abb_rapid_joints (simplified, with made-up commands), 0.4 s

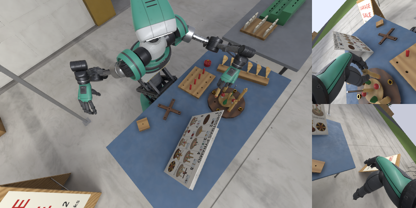R joints -52 30 130 137 -87 110 -155, 111 -508 1075, 0 0 -100, 67 -74 0, 96, tips 15 -12 123, 21 106 124, 4 106 125, -13 107 122, -28 104 102. L joints 73 30 -34 88 88 -100 -41, 538 111 967, -2 0 -100, -3 100 0, 14, tips 16 -30 124, 23 -60 125, 7 -58 125, -10 -43 56, -22 -42 51. Torso joints 180. Base. Camera 686 -471 1744, -41 24 -88, 70 70 -13
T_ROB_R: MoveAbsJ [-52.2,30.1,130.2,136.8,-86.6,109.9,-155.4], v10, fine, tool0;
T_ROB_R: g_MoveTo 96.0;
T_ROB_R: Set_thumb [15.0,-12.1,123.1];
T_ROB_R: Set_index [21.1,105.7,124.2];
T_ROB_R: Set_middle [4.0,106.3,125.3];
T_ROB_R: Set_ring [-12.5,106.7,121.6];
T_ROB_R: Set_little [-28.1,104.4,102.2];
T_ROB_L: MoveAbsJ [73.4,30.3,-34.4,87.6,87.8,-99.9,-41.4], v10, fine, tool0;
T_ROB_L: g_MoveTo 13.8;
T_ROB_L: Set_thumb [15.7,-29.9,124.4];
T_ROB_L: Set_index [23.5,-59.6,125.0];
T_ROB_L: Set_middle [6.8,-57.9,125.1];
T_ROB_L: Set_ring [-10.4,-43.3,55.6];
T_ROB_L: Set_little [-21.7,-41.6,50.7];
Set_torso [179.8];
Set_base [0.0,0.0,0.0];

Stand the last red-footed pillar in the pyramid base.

T_ROB_R: MoveAbsJ [-52.2,30.1,130.1,136.7,-86.6,109.9,-155.4], v10, fine, tool0;
T_ROB_R: Set_thumb [14.9,-12.0,123.1];
T_ROB_R: Set_index [21.1,105.6,124.3];
T_ROB_R: Set_ring [-12.6,106.7,121.6];
T_ROB_L: MoveAbsJ [73.0,27.4,-36.5,84.2,85.2,-97.4,-44.2], v80, fine, tool0;
T_ROB_L: g_MoveTo 0.0;
T_ROB_L: Set_thumb [16.4,-40.8,121.4];
T_ROB_L: Set_index [22.5,-54.6,123.3];
T_ROB_L: Set_middle [6.4,-52.1,122.3];
T_ROB_L: Set_ring [-10.7,-43.7,55.3];
T_ROB_L: Set_little [-21.0,-40.7,51.5];
Set_base [0.0,0.1,0.0];
